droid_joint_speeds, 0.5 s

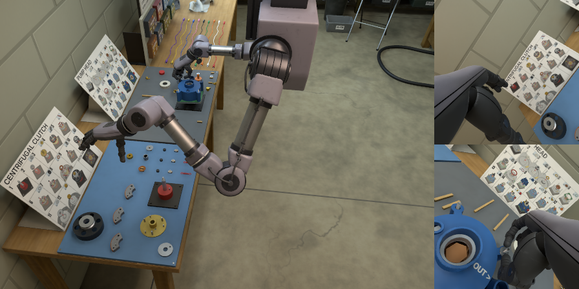R joints -3 31 93 36 -54 -10, 466 -438 104, 0 -2 -100, 98 18 -1, 4, tips 15 32 108, 22 59 109, 5 44 64, -12 42 57, -28 39 52. L joints 12 34 126 25 -82 1, 522 386 388, 26 20 -94, -95 24 -21, 96, tips 15 12 123, 26 -105 124, 5 -106 125, -16 -106 122, -40 -102 103. Torso joints 718. Base. Camera 68 1139 1213, 10 -71 -70, -99 -13 0

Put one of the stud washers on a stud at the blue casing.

[0.00, 0.00, 0.00, 0.00, 0.00, 0.00, 0.93, -0.002, -0.011, 0.003, 0.000, 0.010, 0.003, 0.000, 0.000, 0.000, 0.000, 0.000, 0.000, 0.000, 0.000, 0.000, 0.00, 0.00, 0.00, 0.00, 0.00, 0.00, 0.00, 0.000, 0.000, 0.000, 0.000, 0.000, 0.000, 0.000, 0.000, 0.000, 0.000, 0.000, 0.000, 0.000, 0.000, 0.000, 0.000, 0.000, 0.000, 0.000]
